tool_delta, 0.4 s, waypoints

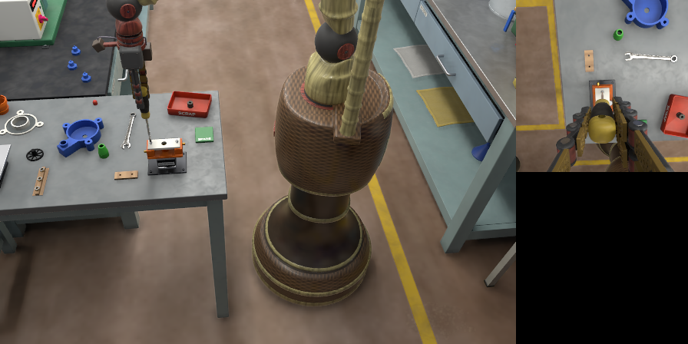R -305 851 1046, -3 100 0, -11 0 99, 31. Base. Camera 1974, 1 74 67, 100 -2 0

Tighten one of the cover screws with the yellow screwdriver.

R500501504500500511469 B500500500
